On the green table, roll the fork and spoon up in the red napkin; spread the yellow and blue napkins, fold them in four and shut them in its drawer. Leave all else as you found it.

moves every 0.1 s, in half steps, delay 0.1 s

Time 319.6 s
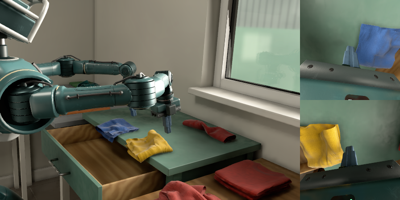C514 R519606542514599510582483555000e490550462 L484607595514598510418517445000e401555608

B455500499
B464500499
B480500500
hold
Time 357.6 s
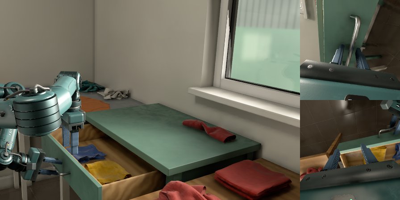C514 R440602481500600500444500583060e443549405 L417644531577538552469593479033e363580563

L500498500500500500467
hold
hold
hold
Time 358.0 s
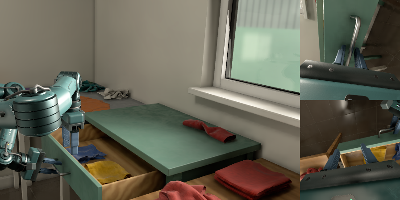C514 R440602481500600500444500583060e443549405 L417643531577538552469593479016e363579563

hold
hold
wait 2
L503500503e496504505
L505500504e490510508
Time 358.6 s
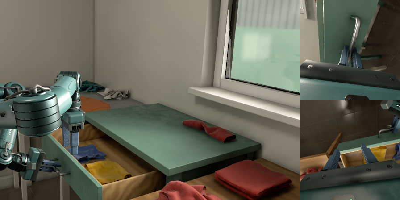C514 R440602481500600500444500583060e443549405 L417644531577538552469593478009e363579563

L510500507e489510510
L513500510e490508508
L516500512e492504507
L519500516e496500505
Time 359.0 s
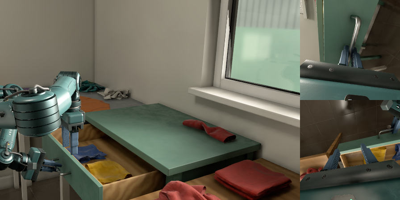C514 R440601481500600500444500583060e443549405 L418644532577538552469593478009e360582565

L523500517e500492504
L527500519
L529500522
L533500524
